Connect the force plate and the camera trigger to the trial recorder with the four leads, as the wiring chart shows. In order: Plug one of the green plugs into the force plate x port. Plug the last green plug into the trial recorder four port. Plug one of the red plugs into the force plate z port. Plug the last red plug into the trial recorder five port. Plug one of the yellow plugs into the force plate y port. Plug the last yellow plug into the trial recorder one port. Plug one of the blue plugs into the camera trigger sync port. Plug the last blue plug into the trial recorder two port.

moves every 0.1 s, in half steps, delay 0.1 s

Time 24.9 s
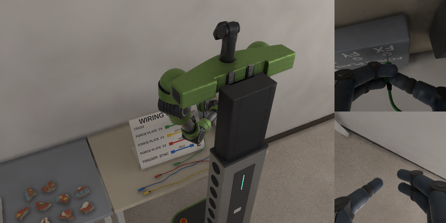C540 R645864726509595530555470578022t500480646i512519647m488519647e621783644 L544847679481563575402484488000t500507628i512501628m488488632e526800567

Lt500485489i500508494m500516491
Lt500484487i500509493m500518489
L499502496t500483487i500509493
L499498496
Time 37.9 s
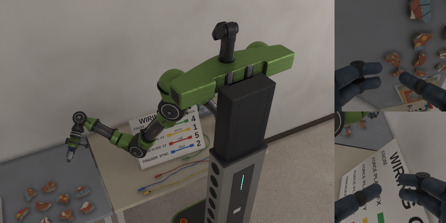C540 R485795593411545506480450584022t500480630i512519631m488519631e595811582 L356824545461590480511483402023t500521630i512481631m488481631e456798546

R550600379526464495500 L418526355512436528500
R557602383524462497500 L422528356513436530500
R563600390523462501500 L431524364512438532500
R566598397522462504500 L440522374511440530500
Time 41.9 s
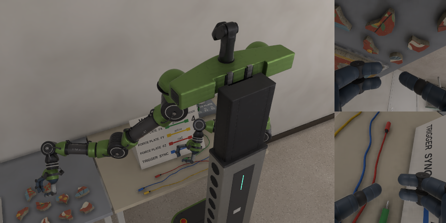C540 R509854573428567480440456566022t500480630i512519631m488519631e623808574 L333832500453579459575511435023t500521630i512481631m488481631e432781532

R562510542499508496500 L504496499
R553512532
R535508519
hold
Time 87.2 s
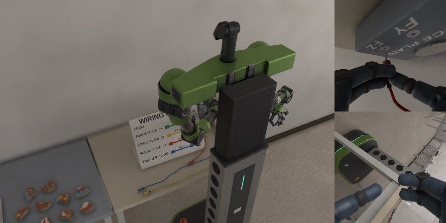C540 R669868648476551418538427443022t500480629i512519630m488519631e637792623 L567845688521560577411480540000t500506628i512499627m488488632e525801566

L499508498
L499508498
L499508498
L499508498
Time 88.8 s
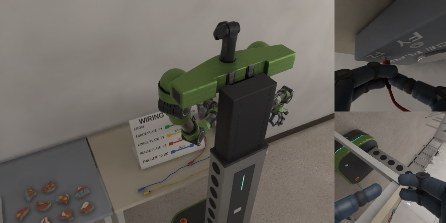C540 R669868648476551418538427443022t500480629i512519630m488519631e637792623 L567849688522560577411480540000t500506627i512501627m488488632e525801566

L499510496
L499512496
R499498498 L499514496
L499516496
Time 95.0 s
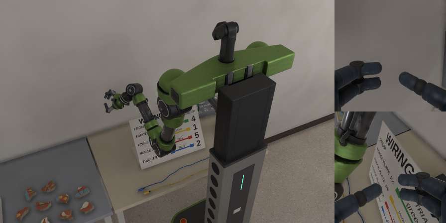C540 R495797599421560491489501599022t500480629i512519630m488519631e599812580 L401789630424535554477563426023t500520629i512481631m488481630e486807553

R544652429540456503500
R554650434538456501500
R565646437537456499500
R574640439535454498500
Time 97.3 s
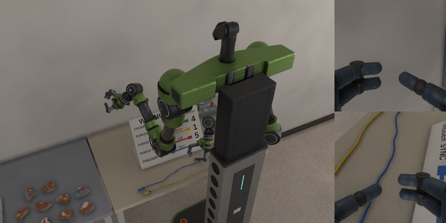C540 R526856572433568470431457558022t500480629i512519630m488519631e631805568 L401789630424535554477563426023t500520629i512481631m488481630e486807553

hold
R501492498e500492500 L501490498e500492500
R501478498e500480500 L501478498e500480500
R501460498e500464500 L501460498e501462502
R502444499e500452500 L501444498e499450504
R500434500e500446500 L502432499e496442507
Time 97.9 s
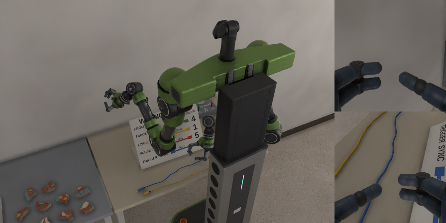C540 R526853572433568470431457558022t500480629i512519630m488519631e631803568 L401786630424535554477563426023t500520629i512481631m488481630e486805553

R500434500e498444501 L502434499e497442505
R499438498e498444501 L502438499e499442502
R501440498e500444500 L499440498e501442502
R501442498e500444500 L499440498e500442500
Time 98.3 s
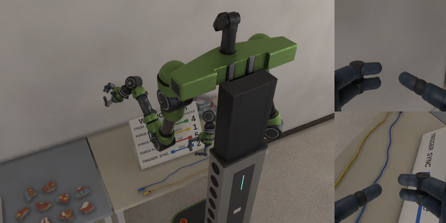C540 R526843572433568470431457558022t500480629i512519630m488519631e631794568 L401776630424535554477563426023t500520629i512481631m488481630e486796554

R501444498e500442500 L501442498e500444500
R502446499e500444500 L501444498e502444499
R502446499e500444500 L501444498e502444499
R502444499e500444500 L501442498e500444500
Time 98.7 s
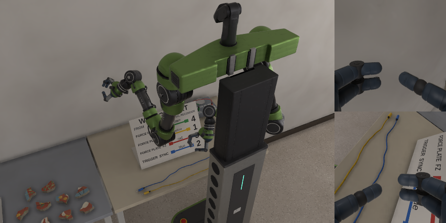C540 R526834572433568470431457558022t500480629i512519630m488519631e631785568 L401767630424535554477563426023t500520629i512481631m488481630e485787554

R501448498e498444501 L501448498e501444498
R501460498e498448501 L501460498e504450493
hold
hold
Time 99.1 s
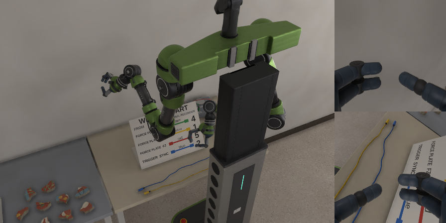C540 R526826572433568470431457558022t500480629i512519630m488519631e631776568 L401759630424535554477563426023t500520629i512481631m488481630e486778554

hold
L502496499
hold
hold
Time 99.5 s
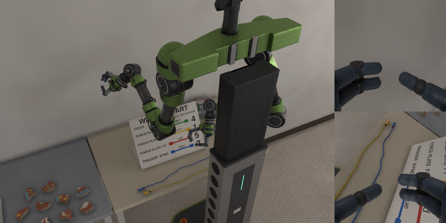C540 R526825572433568470431457558022t500480629i512519630m488519631e631774568 L401758630424535554477563426023t500520629i512481631m488481630e486776553

R498496501502500499500 L501496498
R486484508509498504500
R468470520516494506500
R451454533528492511500
R442442542536490510500
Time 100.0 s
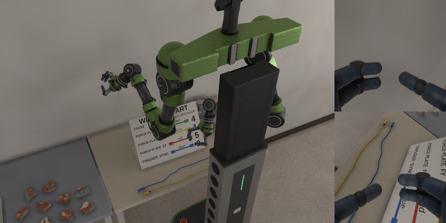C540 R524823573432568472431454556022t500480629i512519630m488519631e630774569 L401758630424535554477563426023t500520629i512481631m488481630e486776553

R443442542537490512500
R450446536534492511500
R459452531530492510500
R462456528528494509500
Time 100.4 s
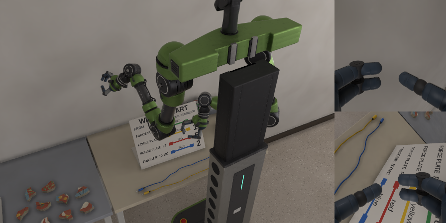C540 R515815580429568481432441542022t500480629i512519630m488519631e624777573 L401758630424535554477563426023t500520629i512481631m488481630e486776553

R461456530526492509500
R457454531526492509500
R455454532526492511500
R454452534526492511500
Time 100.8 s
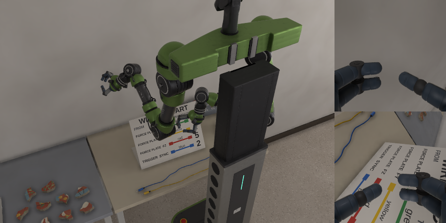C540 R507807586426566488433431528022t500480629i512519630m488519631e617779576 L401758630424535554477563426023t500520629i512481631m488481630e486776553

R454452534524492512500
R454452536524490512500
R454452536524490512500
R454452536524490512500
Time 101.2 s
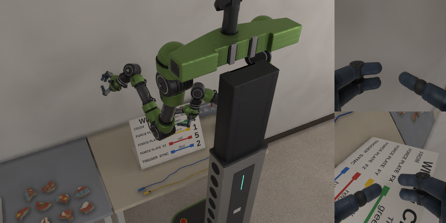C540 R500799592423563493437424515022t500480629i512519630m488519631e609780578 L401758630424535554477563426023t500520629i512481631m488481630e486776553

R453454539524488512500
R454454541524488510500
R452454543524488510500
R455454545524488510500
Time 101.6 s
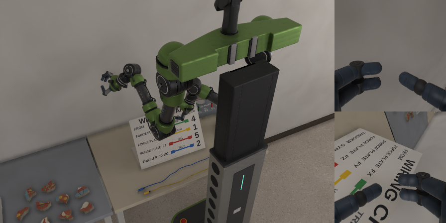C540 R493793597420559496441420503022t500480629i512519630m488519631e603780579 L401758630424535554477563426023t500520629i512481631m488481630e486776553

R453458547525486507500
R455462551524486505500
R453464553523486501500
R452470558523484500500
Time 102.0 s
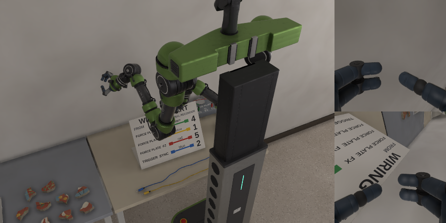C540 R484785606417556497445418486022t500480629i512519630m488519631e592780583 L401758630424535554477563426023t500520629i512481631m488481630e486776553

R443488577523478493500
R438512595522470483500
R446534593515472479500
R462548576507478475500
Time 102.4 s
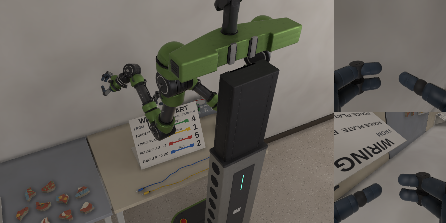C540 R475784618421560493444423469022t500480629i512519630m488519631e578778589 L401758630424535554477563426023t500520629i512481631m488481630e486776553

R477556557500482477500
R484558546497486476500
R492562542493488477500
R495566539493488475500
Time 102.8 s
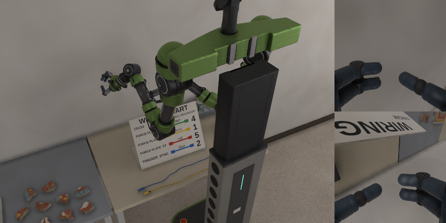C540 R470792627429569487439430463022t500480629i512519630m488519631e571775594 L401758630424535554477563426023t500520629i512481631m488481630e486776553

R497568538491488476500
R498568536490490474500
R502568535490490472500
R508568533491490469500
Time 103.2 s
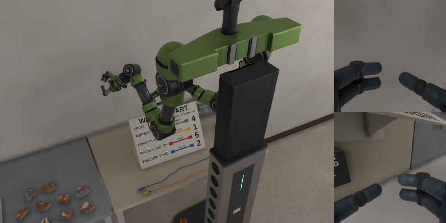C540 R469805634442578478431438462022t500480629i512519630m488519631e563771600 L401758630424535554477563426023t500520629i512481631m488481630e486776553

R512568532491490469500
R513566530491490469500
R519562523491492469500
R523560516492492467500
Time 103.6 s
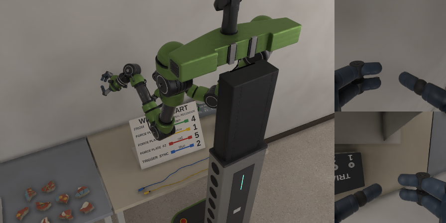C540 R471815638455585471425447461022t500480629i512519630m488519631e557767604 L401758630424535554477563426023t500520629i512481631m488481630e486776553

R530558510494494466500
R533556505494494466500
R537554499497494470500
R540550493500494471500
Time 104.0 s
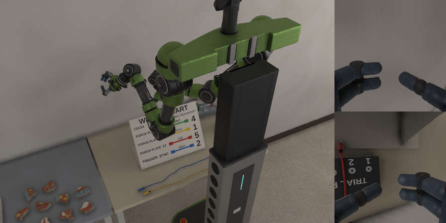C540 R475825641472590466418459460022t500480629i512519630m488519631e551762609 L401758630424535554477563426023t500520629i512481631m488481630e486776553

R542548488502496472500
R545550485504496470500
R552556478506498469500
R559560472509498466500
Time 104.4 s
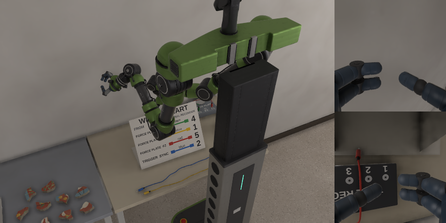C540 R482834639490593466413475457022t500480629i512519630m488519631e546759609 L401758630424535554477563426023t500520629i512481631m488481630e486776553

R556556471510498470500
R549546475510498476500
R533528484508498485500
R520514490
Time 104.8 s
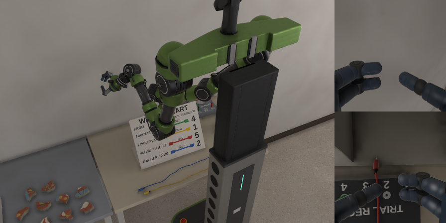C540 R490842636504595470411490456022t500480629i512519630m488519631e545759608 L401758630424535554477563426023t500520629i512481631m488481630e486776553

hold
hold
hold
hold
hold
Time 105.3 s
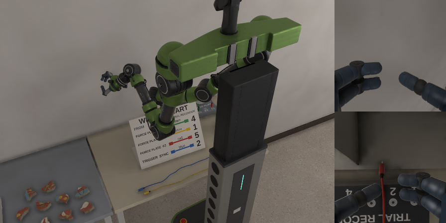C540 R492844635507596472411494455022t500480629i512519630m488519631e545759607 L401758630424535554477563426023t500520629i512481631m488481630e486776553

hold
R504496499
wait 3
R515510495
R525520493499500498500t500503499i500497499m500497499
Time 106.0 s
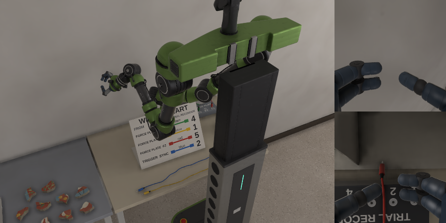C540 R492844634507596472411494455022t500480629i512519630m488519631e545759606 L401758630424535554477563426023t500520629i512481631m488481630e486776553

R533532490501500498500t500502500i500498500m500498500
R533538490t500504498i500496499m500496499
R525540493t500499500i500500501m500500501
R515538495t500499501
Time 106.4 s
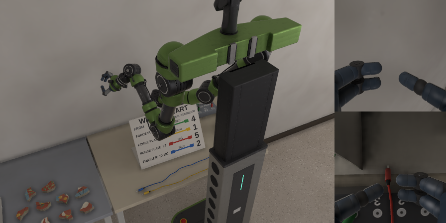C540 R497850633509596473411495455016t500483628i512516630m488516630e548761605 L401758630424535554477563426023t500520629i512481631m488481630e486776553

R508530498m500501500
R504524499
R504514499
hold
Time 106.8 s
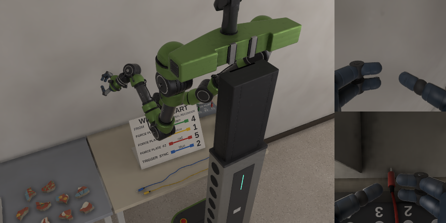C540 R497855633509596472411495455018t500482629i512517631m488517630e546760606 L401758630424535554477563426023t500520629i512481631m488481630e486776553

hold
hold
R503504497
R503510495
R502514493
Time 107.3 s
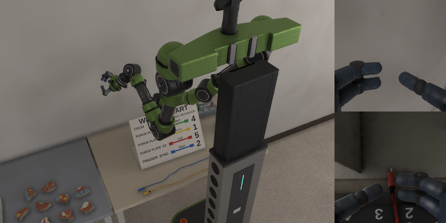C540 R497856633508596473411495455018t500482629i512517631m488517630e545759607 L401758630424535554477563426023t500520629i512481631m488481630e486776553

R504514493
R505512494
R503508497
hold
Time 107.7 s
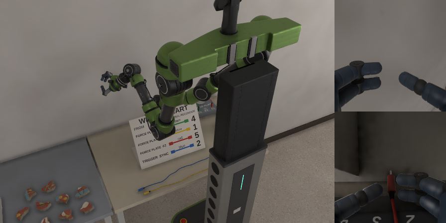C540 R498858632509596473411495455018t500482629i512517631m488517630e543758607 L401758630424535554477563426023t500520629i512481631m488481630e486776553

R503502497
hold
hold
R504498499
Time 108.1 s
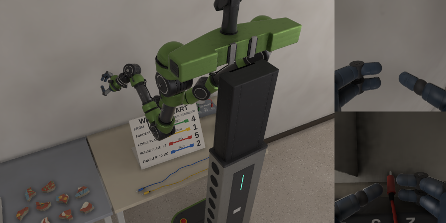C540 R498859632508596473411495455018t500482629i512517631m488517630e542756608 L401758630424535554477563426023t500520629i512481631m488481630e486776553

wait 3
Rt500504500i500495500m500496500
Rt500505500m500495500
Rt500505500i500494499
Rt500505500i500494499m500495500
Rt500505500i500495500m500495500
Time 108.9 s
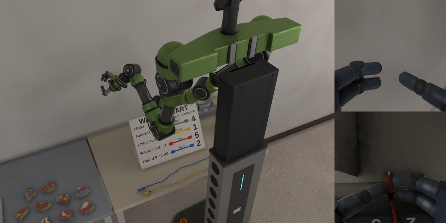C540 R498859632508596473411495455008t500487629i512511631m488513630e542756608 L401758630424535554477563426023t500520629i512481631m488481630e486776553

Rt500503500i500495500m500498500
Rt500499500i500495500m500501500
Rt500507495i500496497m500494496
Rt500515489i500492494m500487493
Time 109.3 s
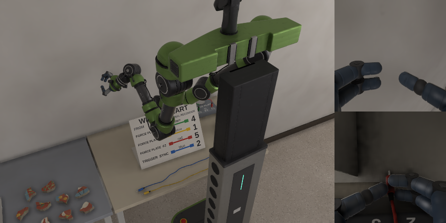C540 R498859632508596473411495455004t500488630i512505630m488512631e542756608 L401758630424535554477563426023t500520629i512481631m488481630e486776553

Rt500519485i500489491m500483490
Rt500515488i500491494
Rt500515490m500481490
Rm500481489
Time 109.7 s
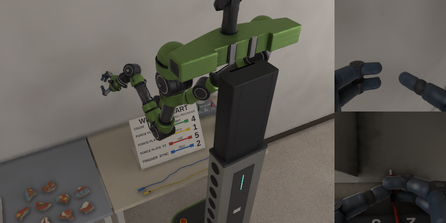C540 R498859632508596473411495455000t500493626i512500626m488512631e542757608 L401758630424535554477563426023t500520629i512481631m488481630e486776553

hold
Ri500493496m500480488
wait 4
R502496499
R502492501
R501484502
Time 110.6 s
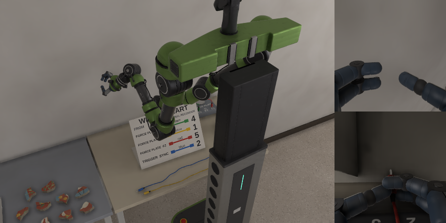C540 R498859632508596473411495455000t500493627i512499626m488512631e542756608 L401758630424535554477563426023t500520629i512481631m488481630e486776553

R501478504
R497472503
R491466505t500514491m500479487
R487462504
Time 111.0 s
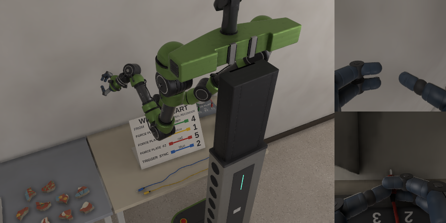C540 R497856633508596473411495455000t500493627i512499626m488512631e544758607 L401758630424535554477563426023t500520629i512481631m488481630e486776553

R485460505
R484462503
R488464501
R492474502
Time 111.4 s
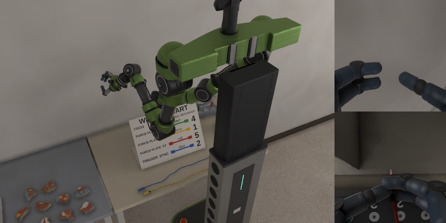C540 R494850634508596473411495455000t500493627i512499627m488512631e545759607 L401758630424535554477563426023t500520629i512481631m488481630e486776553

hold
hold
hold
Rt500514491m500479485
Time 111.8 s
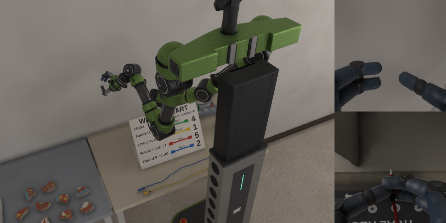C540 R493847634508596473411495455000t500493627i512499627m488512631e545759606 L401758630424535554477563426023t500520629i512481631m488481630e486776553

hold
R499490504503500503500
R491474517507498508500
R485456534511492516500
R481442549513484523500
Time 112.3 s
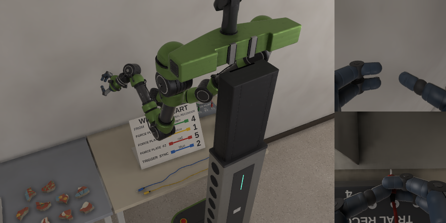C540 R492845635506596474411494454000t500493627i512499627m488512631e545759606 L401758630424535554477563426023t500520629i512481631m488481630e486776553

R485440556517476528500
R490446557516470533500
R497458553516466533500
R504468549515464531500
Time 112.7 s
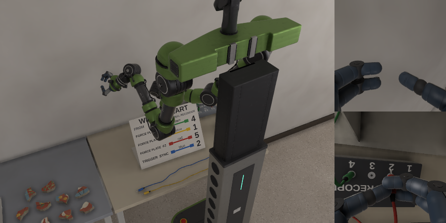C540 R489836645492598483421483441000t500493627i512499627m488512631e555766604 L401758630424535554477563426023t500520629i512481631m488481630e486776553

R509474545515464529500
R514478542512462528500t500514492m500478484
R518482539512462528500
R521486536512460528500
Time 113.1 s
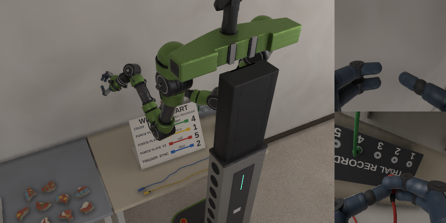C540 R490833652482597486436478427000t500493628i512499627m488512631e562770602 L401758630424535554477563426023t500520629i512481631m488481630e486776553

R524488533512460528500
R527490529514460525500
R531492528513460523500
R532494524513460523500
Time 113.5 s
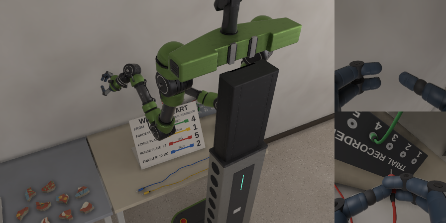C540 R493831657471595487457475413000t500493628i512499627m488512631e571774599 L401758630424535554477563426023t500520629i512481631m488481630e486776553

R534494523513458523500
R537496520513458521500
R540498515513458521500
R543500512514458519500
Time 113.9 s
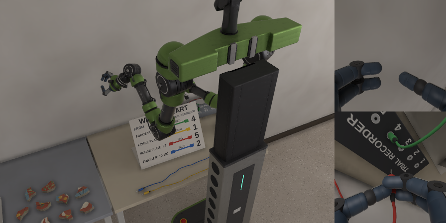C540 R498830661463592486481477404000t500493628i512499627m488512631e580777596 L401758630424535554477563426023t500520629i512481631m488481630e486776553

R546502507514456519500t500513493m500478483
R549504504516456518500
R549508498516456518500
R552514491515458516500
